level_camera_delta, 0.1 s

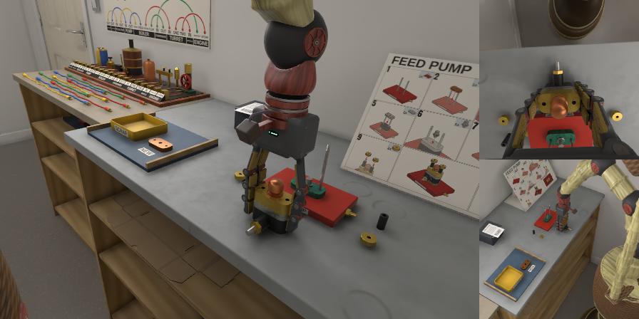R 76 305 420, 0 100 0, -74 0 67, 69. Camera 1194, 3 45 89, 100 -6 0

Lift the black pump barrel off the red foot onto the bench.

R500504500500499500515
